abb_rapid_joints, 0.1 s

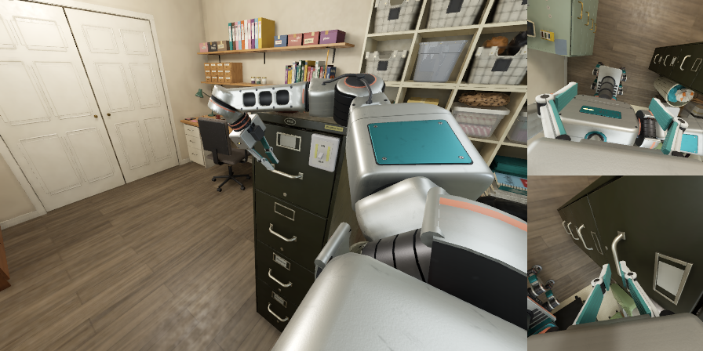R joints 132 55 -133 86 -147 141 -33, 495 -614 171, -24 -52 -82, 0 -85 53, 21. L joints 155 -5 -99 50 -102 164 172, 342 -26 512, 0 0 -100, 0 -100 0, 144. Torso joints 375. Camera 98 -71 469, 55 -69 -46, -78 -62 0
T_ROB_R: MoveAbsJ [131.8,54.9,-133.4,86.3,-146.7,141.3,-32.9], vmax, fine, tool0;
T_ROB_R: g_MoveTo 20.9;
T_ROB_L: MoveAbsJ [154.5,-4.9,-99.5,49.6,-101.9,163.5,171.8], vmax, fine, tool0;
T_ROB_L: g_MoveTo 144.0;
Set_torso [375.3];

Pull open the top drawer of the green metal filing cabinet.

T_ROB_R: MoveAbsJ [132.7,59.8,-131.4,90.2,-147.6,138.5,-31.0], vmax, fine, tool0;
T_ROB_L: MoveAbsJ [154.6,-5.0,-99.5,49.5,-101.9,163.6,171.8], vmax, fine, tool0;
